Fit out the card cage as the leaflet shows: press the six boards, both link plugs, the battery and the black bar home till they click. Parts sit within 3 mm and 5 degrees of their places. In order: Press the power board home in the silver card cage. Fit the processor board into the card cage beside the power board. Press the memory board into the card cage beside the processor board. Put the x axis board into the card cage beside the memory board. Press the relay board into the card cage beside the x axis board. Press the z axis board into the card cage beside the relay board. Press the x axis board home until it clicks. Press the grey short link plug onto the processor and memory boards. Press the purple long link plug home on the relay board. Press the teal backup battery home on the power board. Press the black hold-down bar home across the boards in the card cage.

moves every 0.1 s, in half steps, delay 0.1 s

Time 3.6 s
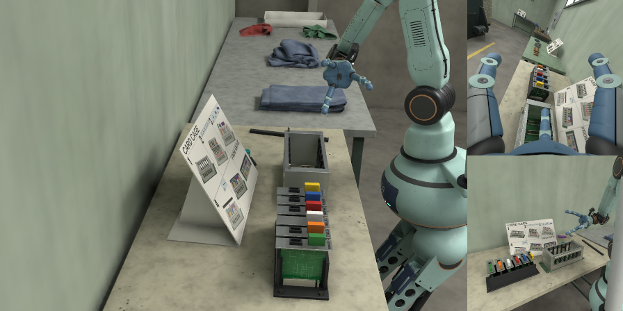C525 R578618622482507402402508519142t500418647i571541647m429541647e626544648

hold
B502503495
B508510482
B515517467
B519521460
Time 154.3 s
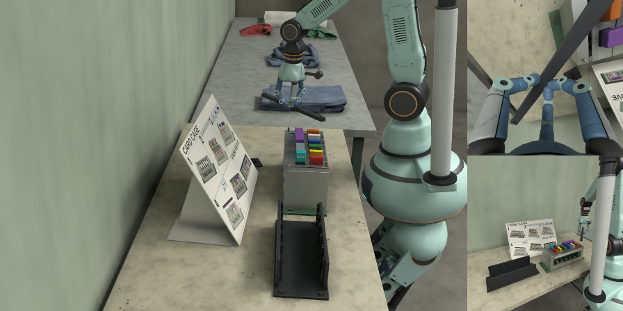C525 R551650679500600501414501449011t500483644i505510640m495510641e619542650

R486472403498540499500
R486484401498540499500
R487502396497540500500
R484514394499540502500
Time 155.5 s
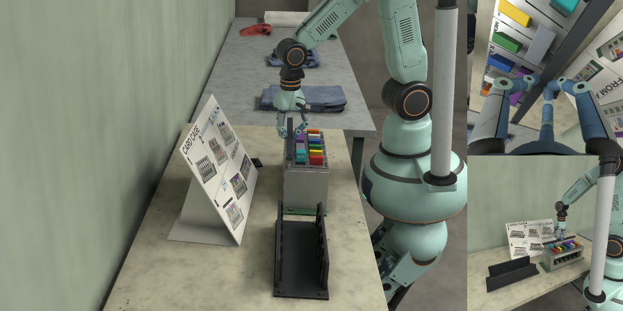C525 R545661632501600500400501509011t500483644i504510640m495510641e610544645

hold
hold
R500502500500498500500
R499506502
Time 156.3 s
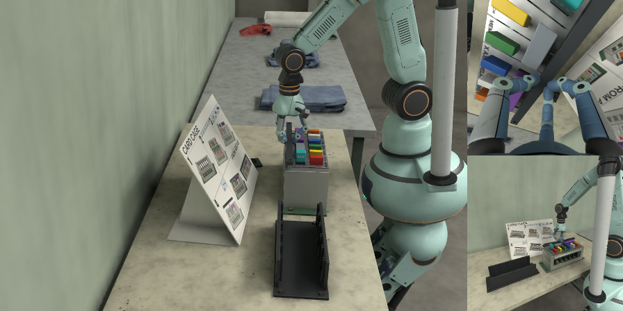C525 R545664632502600500400502508011t500483644i504510640m495510641e608544645

hold
R500502500
hold
hold
R500504500
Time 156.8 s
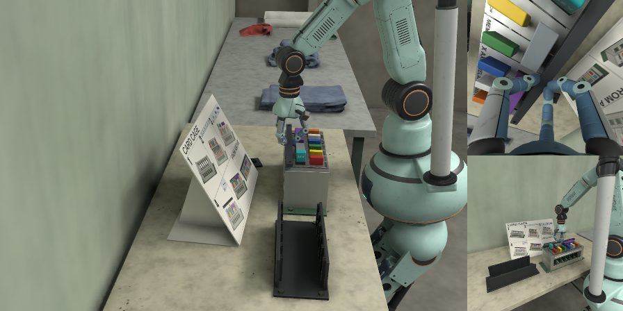C525 R545665632502600500400502508011t500483644i504510640m495510641e607545645

R498508499
R500510500
R500508500t500528483i476482478m524481477
Rt500510495i491493494m509493494
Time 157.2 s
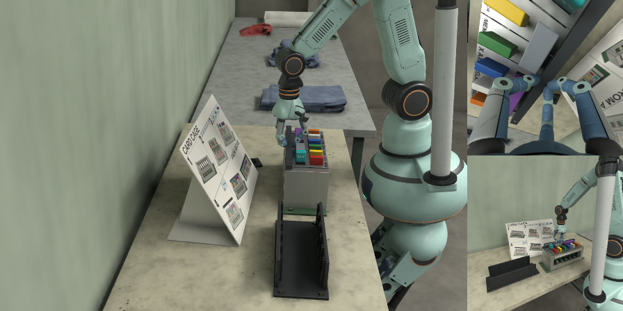C525 R545667632502600500400502508011t500483644i504510640m495510641e606545645

Rt500499500i501500500m499500500
Rt500497500i502501500m498501500
hold
hold
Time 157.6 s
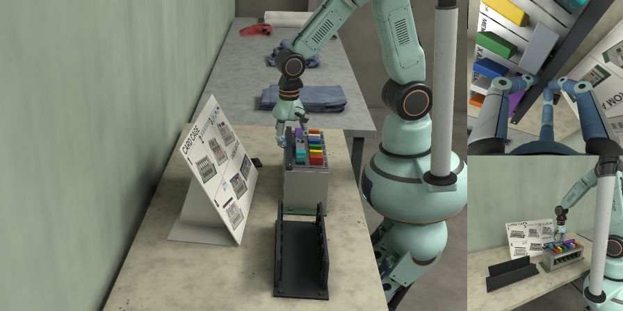C525 R545667632502600500400502508016t500479645i506512641m492511642e606545645

hold
R501490498500500503500t500501500
R500478497499502504500t500502502i508497506m493497505
R500476497499502504500t500508502
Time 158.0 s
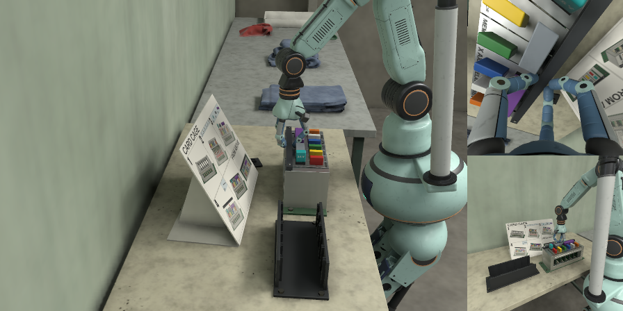C525 R545665631501600500400501508016t500480645i508511642m491511642e608544645

R501484498500502503500i506497504m495497504
R501490498t500505500i499497501m501497501
Ri499499500m501499500
Rt500514492i481489489m518489489
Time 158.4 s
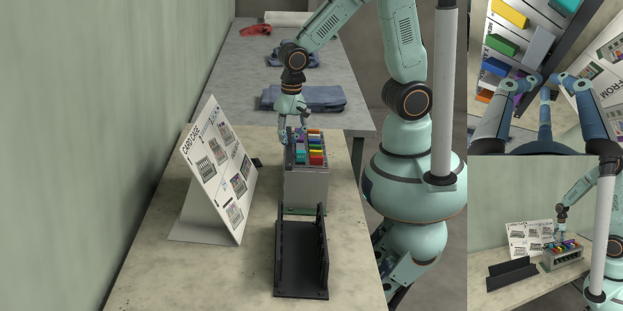C525 R545662631499600500400499509013t500486646i513508647m487508646e611544645

R500502500t500501500i498499500m502499500
R500506500t500509495i488493493m512493493
R500510500t500510495i488493492m512493492
R500512500t500496502i504502503m496503503
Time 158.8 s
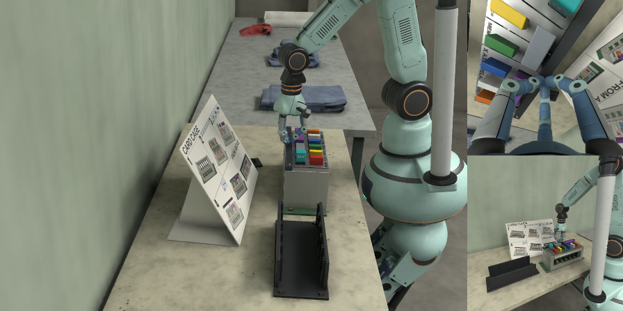C525 R545663631499600500400499509000t500493644i506503643m494503643e610544645

R500514500
R500518500i505503503
R500528500t500494504i505503503
R500528500t500493504i506503503m495503503
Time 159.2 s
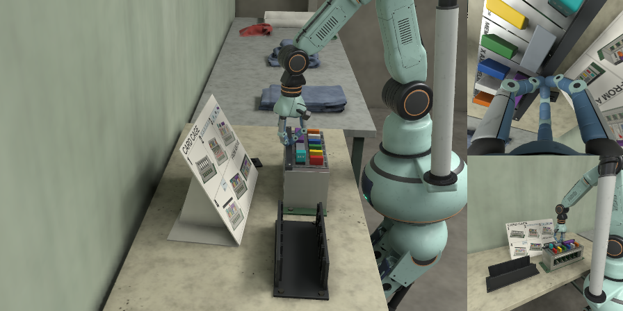C525 R545664631499600500400499509000t500492644i507504644m492504644e609544645

R500524500t500491505i507504504m494504504
R498514499t500490505i508504504m493504504
R498500499t500482505i515508504m487508504
R500488500t500475505i521512504m480512504
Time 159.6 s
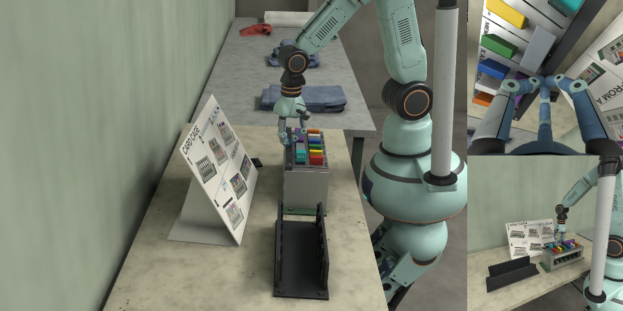C525 R545664631500600500400500509009t500488646i511506646m489506646e609544645

R502482501t500476503i520511503m481511503
R500484500t500495499i508505500m492505500
Rt500505498i498499499m502499499
Rt500508498i494496498m506497498
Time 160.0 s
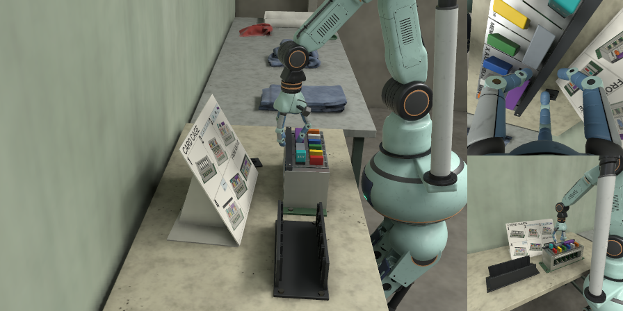C525 R545661631499600500400499509041t500472647i525515647m475515648e611544645

R500500500t500505499i494497499m505497499
R502496501t500494499i504502499m496502499
R502480501t500481500i516509500m484509500
R500462500500500503500t500473500i523514500m476513500
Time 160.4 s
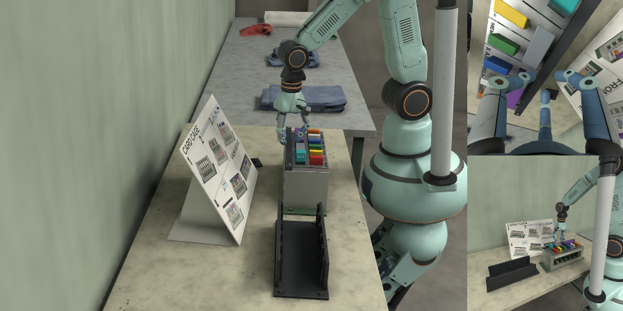C525 R545659631499600500400499509047t500468646i527515647m473516647e613543646

R501444498497500510500i519511500
R503432500495500519500
R506432502495500526500
R506440502495500532500
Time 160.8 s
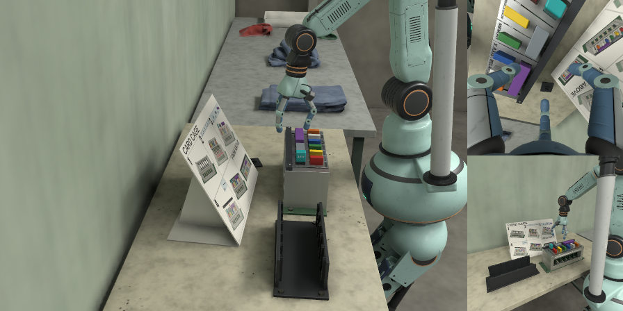C525 R545644631483598497402483509089t500447646i545526647m454526647e627541649

R504446501494500534500
R504450501493500535500
R504450501493500535500
R506450499494500534500
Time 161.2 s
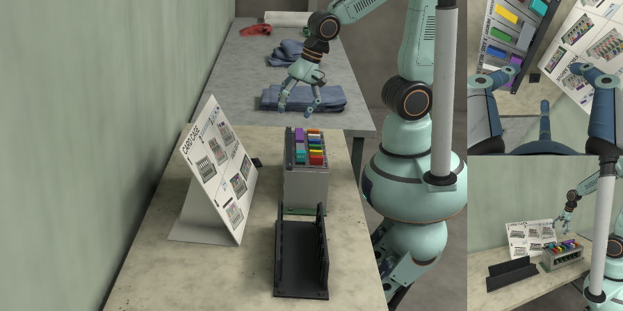C525 R545634631461592493408462510089t500447646i546526647m454526647e648541653

R504450501494500534500
R504452501494500534500
R503460500495500529500
R502470501496500522500
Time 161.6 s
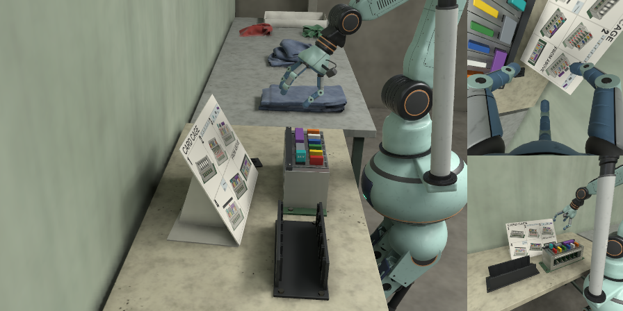C525 R546623631440579489420441512090t500447646i546526647m454526647e663545657

R500484500
R500496500499500504500
hold
R500500500
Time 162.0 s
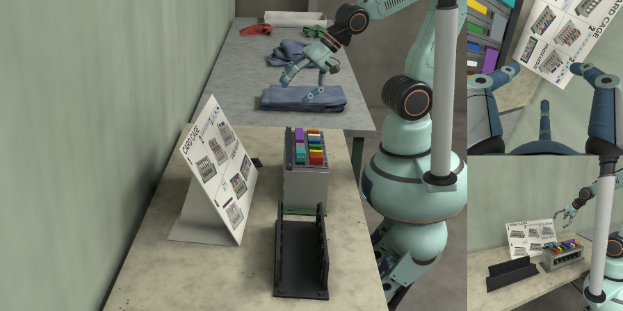C525 R546621631436576489423437513090t500447646i546526647m454526647e666546657

hold
hold
hold
hold
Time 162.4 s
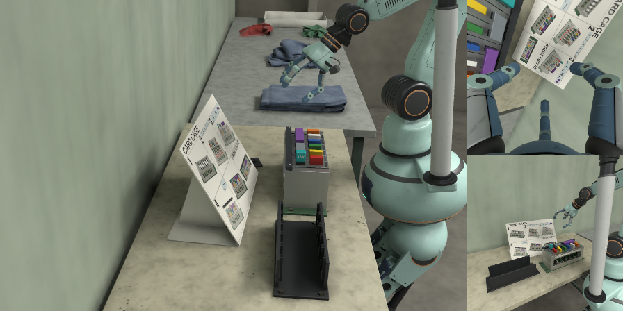C525 R546621631436576489423437513090t500447646i546526647m454526647e666546657

hold
hold
hold
hold
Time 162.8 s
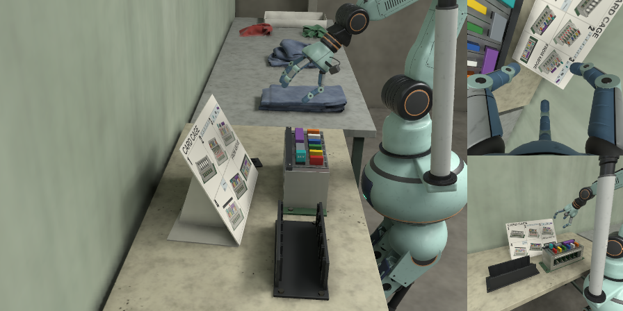C525 R546621631436576489423437513090t500447646i546526647m454526647e666546657

done
